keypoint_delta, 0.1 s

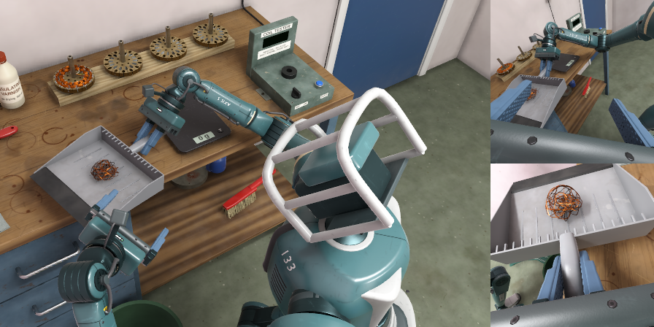R -197 1012 987, -52 64 -57, -74 0 67, 22. L -148 839 636, 26 35 90, 81 43 -40, 110. Camera 1923, 5 73 68, 100 -7 0

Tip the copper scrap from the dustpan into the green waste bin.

R537502455496498505526498474 L500500500500500500500500500
